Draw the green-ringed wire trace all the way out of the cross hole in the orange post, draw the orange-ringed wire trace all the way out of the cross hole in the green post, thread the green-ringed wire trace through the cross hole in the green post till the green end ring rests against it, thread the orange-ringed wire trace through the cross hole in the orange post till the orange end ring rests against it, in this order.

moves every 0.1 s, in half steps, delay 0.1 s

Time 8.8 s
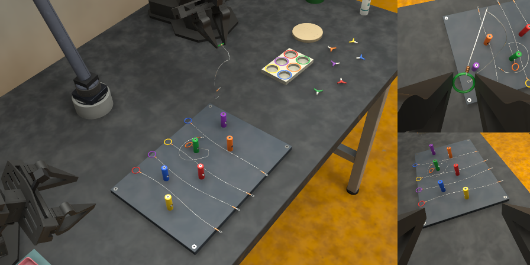C547 R439661361565557550558506419066 L500661457527584453414500450018

L585538390490496497500
L575538400490496497500
L558538418490496497500
L544540435
L525548456494498499500
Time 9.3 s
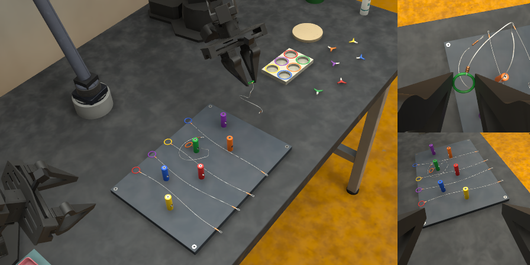C547 R439661361565557550558506419066 L515673438530582452415500447018

L511556472
L502558476
L494562478
L490566476495502497500
L486566472
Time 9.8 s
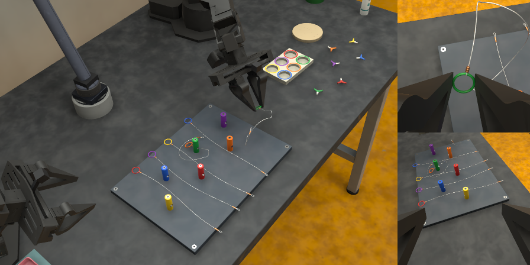C547 R439661361565557550558506419066 L518687433531582451416499445018

L485562462490504497500
L488556456489504496500
L491546458
L491536463490504497500
L492516470
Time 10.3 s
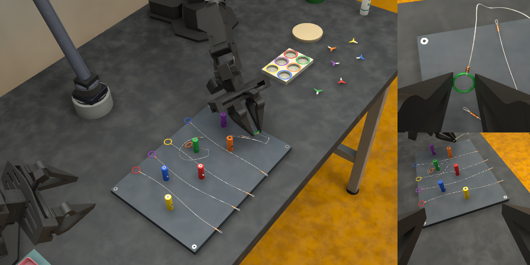C547 R439661361565557550558506419066 L516702427532580449416499446018

L492500473492502498500
L492488477
L493482480494502499510
hold
hold
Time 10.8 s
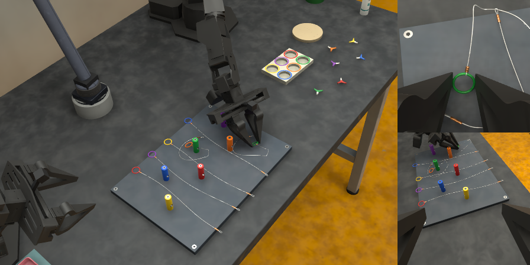C547 R439661361565557550558506419066 L516707425532579448416499446024

L497478485
hold
hold
hold
hold
